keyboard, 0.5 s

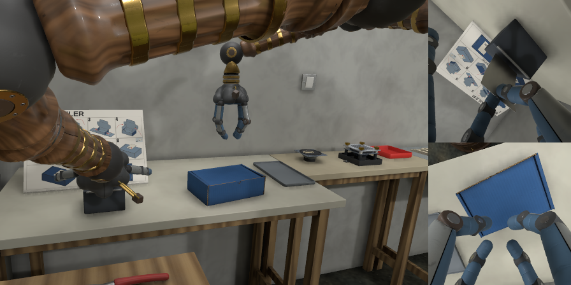R 72 239 1108, 5 100 -8, -76 9 64, 41, tips 0 -30 179, 31 0 178, 0 31 179, -30 0 178. L -296 315 831, -30 42 85, 14 91 -40, 0, tips 0 6 177, 123 0 174, 0 -8 178, -115 0 177. Base. Camera 457, 1 24 97, 100 -5 0

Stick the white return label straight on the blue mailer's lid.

R> d3 w2 i1 e13 l1 L> d3 r15 s7
